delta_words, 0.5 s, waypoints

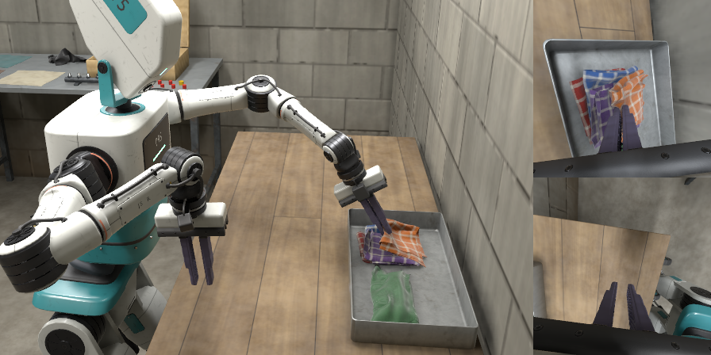R -129 704 1082, 8 99 13, -99 7 10, 20. L 310 806 1465, 51 86 -5, 85 -51 -9, 4. Base. Camera 876, 0 41 91, 100 0 0

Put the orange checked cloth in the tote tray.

R right 0 L left 9 down 6 away 1 tipleft 2 close 4 B500500500
